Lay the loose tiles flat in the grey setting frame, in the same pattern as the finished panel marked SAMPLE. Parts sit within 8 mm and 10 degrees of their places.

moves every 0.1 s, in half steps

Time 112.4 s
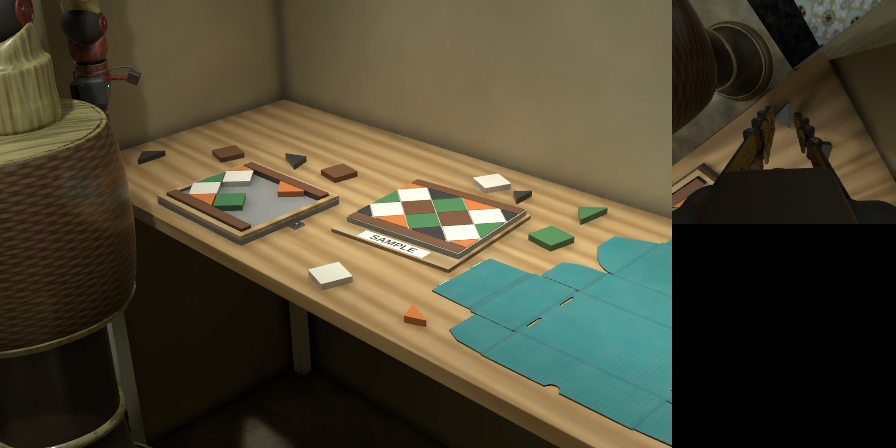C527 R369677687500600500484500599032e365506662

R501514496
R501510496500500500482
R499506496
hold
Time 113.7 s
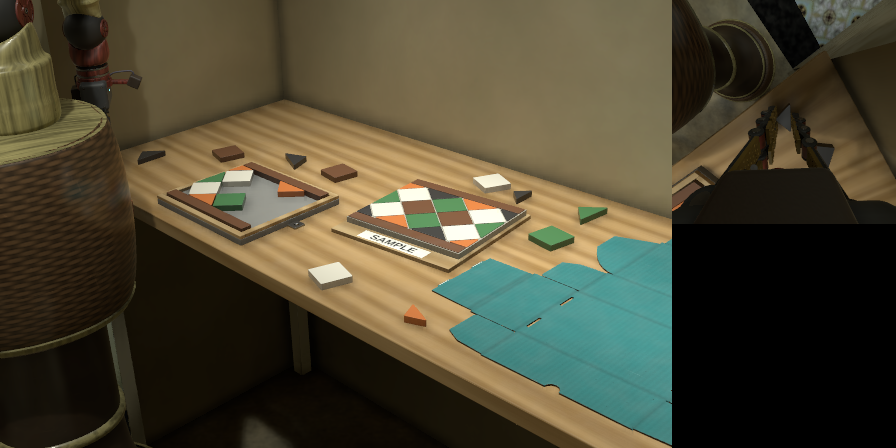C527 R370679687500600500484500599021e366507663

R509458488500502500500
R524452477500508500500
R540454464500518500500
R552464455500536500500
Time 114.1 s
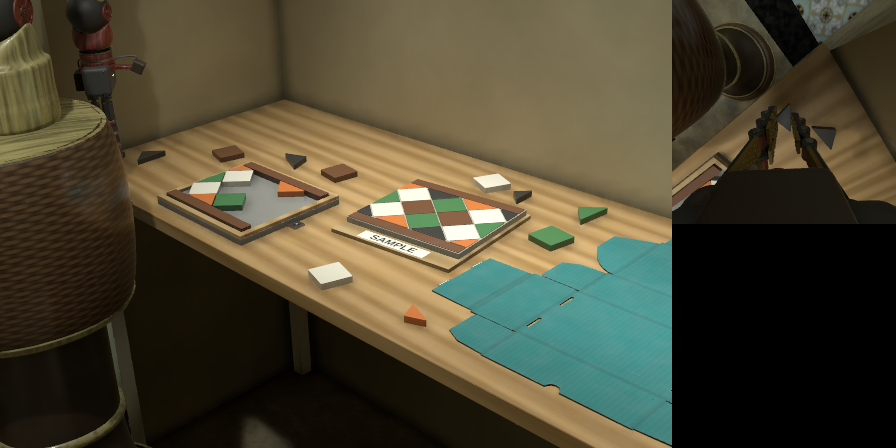C527 R373671684500600501489499599021e368500654

R558476455498552500500
R560486455498560500500
R562490456499562498500
R564494456499564498500
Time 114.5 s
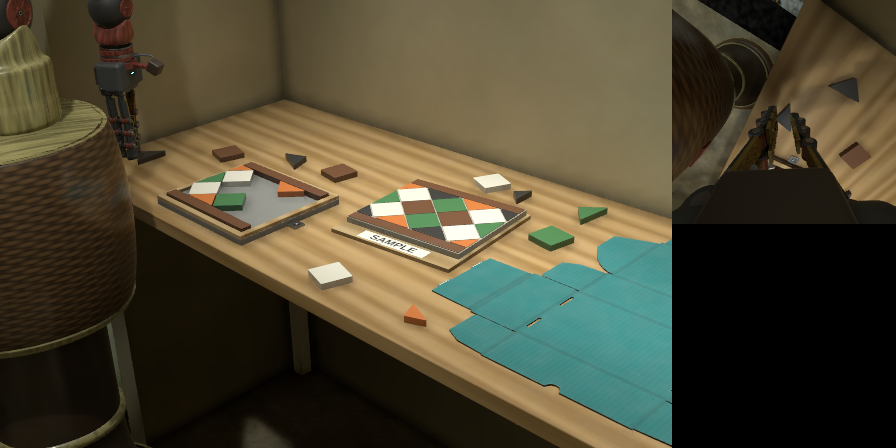C527 R388666673499600501532500595021e376496646

R566496458499564498500
R564500456499564498500
R563500452499564498500
R560502449499564498500
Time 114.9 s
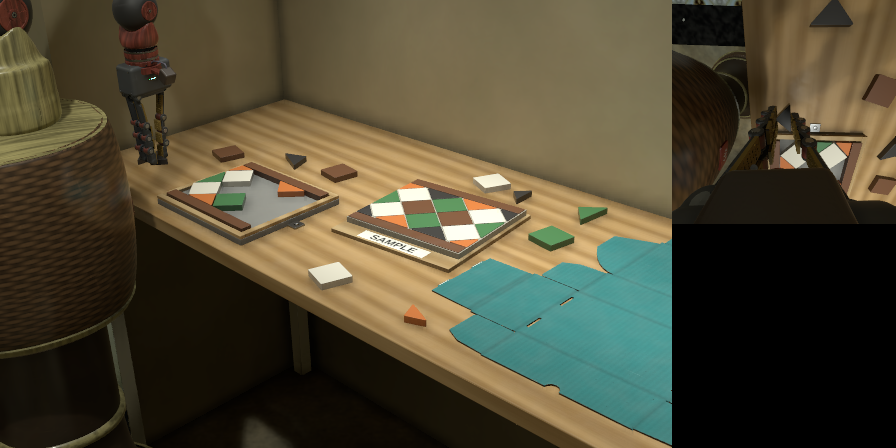C527 R402666664500600500572500569021e384496640

R557506446500564498500
R552510447500564500500
R545516451498564500500
R529522466498562500500
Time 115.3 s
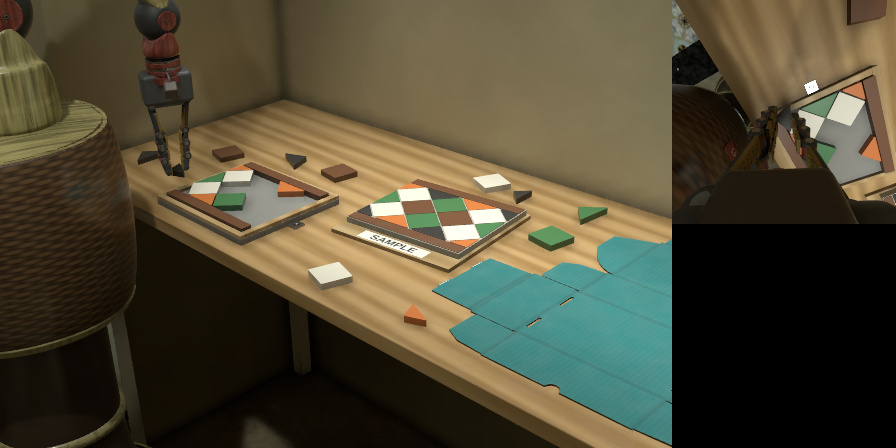C527 R413669653499600501596500528021e393498635

R513524481499556498500
R504518491499540498500
R501508496500522500500
R499502498500510500500e503508503
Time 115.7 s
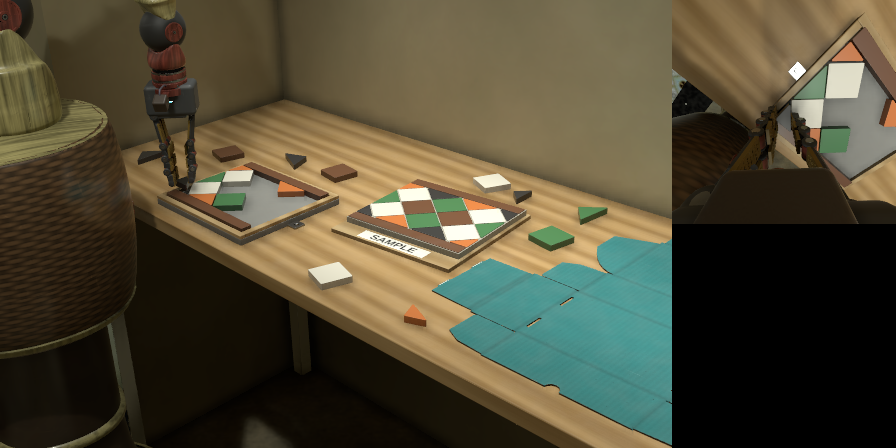C527 R415673651500600500600500498021e397501637

Re500506500
hold
R500496498
hold
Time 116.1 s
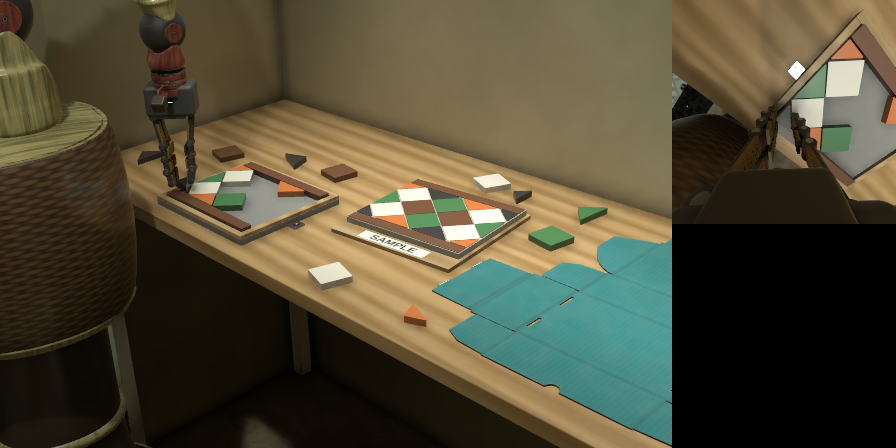C527 R415673651500600500600500496021e397502637

hold
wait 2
R499498498
R500502498500498500500
R500504498
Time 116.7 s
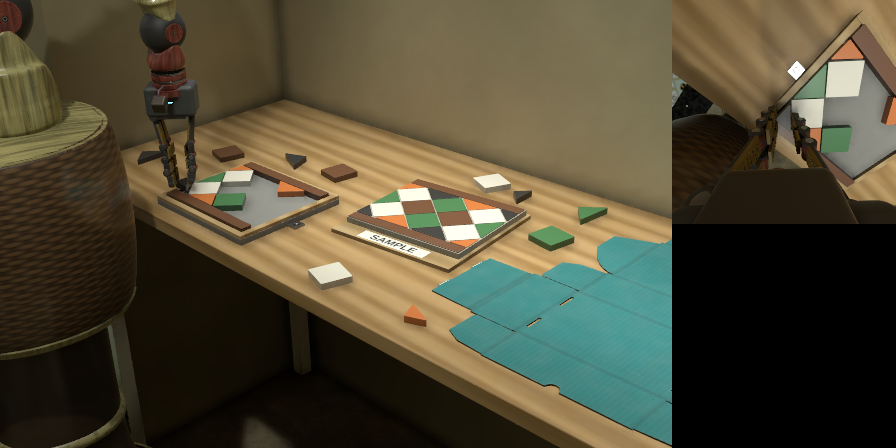C527 R415674651500600500600500497021e397502637

R500506498
R500506498
R500508498
R499506498
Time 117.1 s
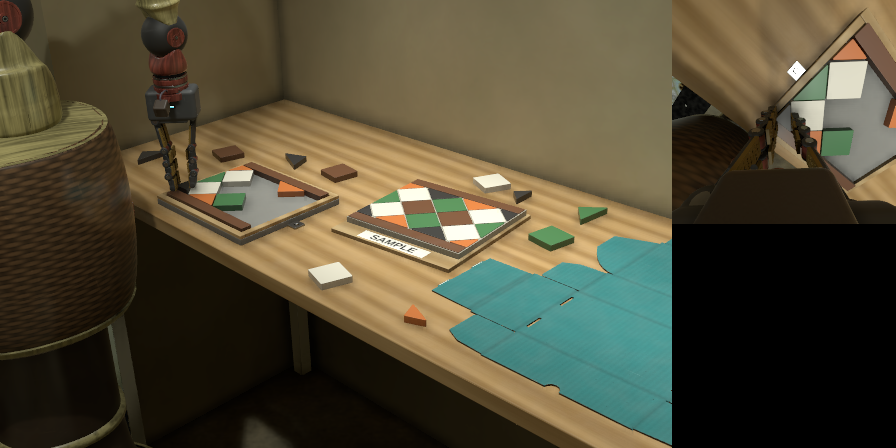C527 R415676651500600500600500497021e399504638

hold
hold
hold
hold
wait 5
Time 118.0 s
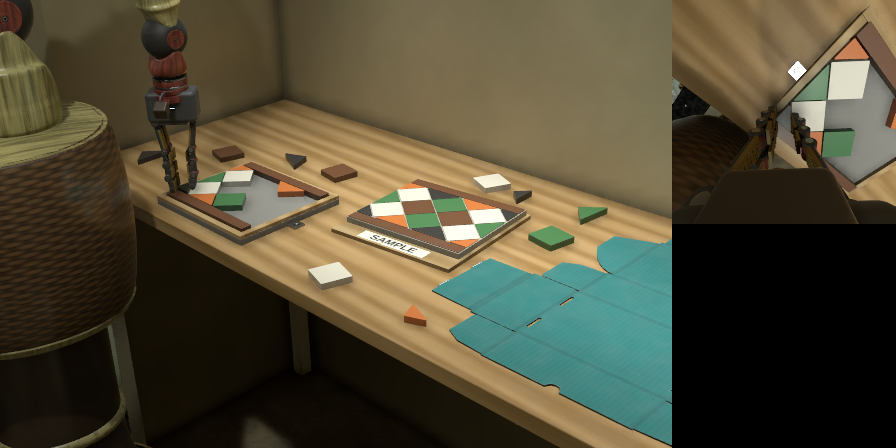C527 R415676651500600500600500497021e399504638

R500496498502500500510
R500496498502500500508
hold
hold
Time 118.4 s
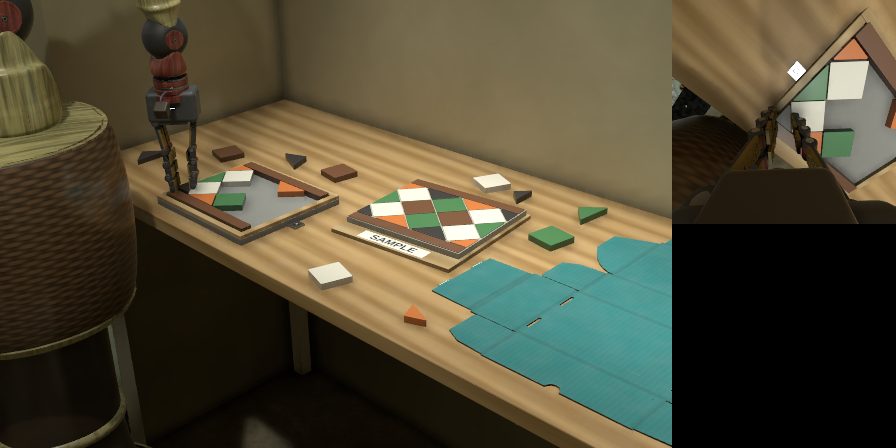C527 R415676651500600500600500497024e399504638

hold
hold
hold
R499498496
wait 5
